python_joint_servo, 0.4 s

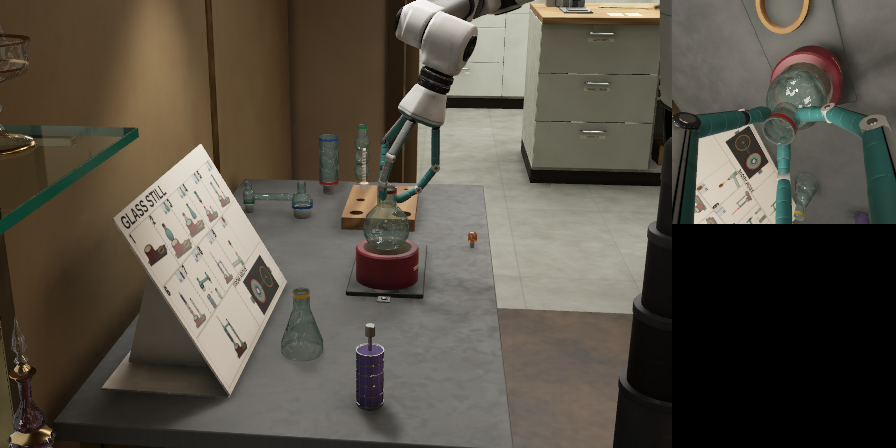R joints 69 56 -86 119 -126 75 124, 479 -174 175, 36 2 -93, -51 84 -18, 31, tips 0 -22 199, 17 10 199, -20 11 199. Torso joints 451. Base. Camera 510 1367 648, 4 -94 -33, -100 -4 -1
arm.servo_j([1.204, 0.979, -1.494, 2.085, -2.200, 1.304, 2.165])
arm.gripper.move(0.031)
arm.move_thumb(0.000, -0.022, 0.199)
arm.move_index(0.017, 0.010, 0.199)
arm.move_middle(-0.020, 0.011, 0.199)
torso.move(0.451)
base.move(0.000, 0.000, 0.000)

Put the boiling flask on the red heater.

arm.servo_j([1.143, 0.963, -1.513, 2.042, -2.253, 1.249, 2.167])
arm.gripper.move(0.016)
arm.move_thumb(0.000, -0.013, 0.196)
arm.move_index(0.008, 0.005, 0.196)
arm.move_middle(-0.008, 0.001, 0.195)
